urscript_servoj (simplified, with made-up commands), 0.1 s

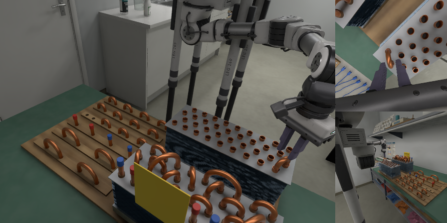R joints -87 103 90 70 78 95 45, 631 479 227, 0 0 -100, -49 -87 0, 22. Torso joints 671. Base. Camera 1113 415 596, -69 -41 -59, -55 83 7
servoj([-1.5108, 1.8005, 1.5656, 1.2264, 1.3581, 1.6538, 0.7916])
rq_move(205)
set_torso([0.671])
set_base([0.000, 0.000, 0.0000])

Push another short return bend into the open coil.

servoj([-1.5509, 1.8403, 1.5248, 1.3355, 1.3205, 1.6777, 0.7385])
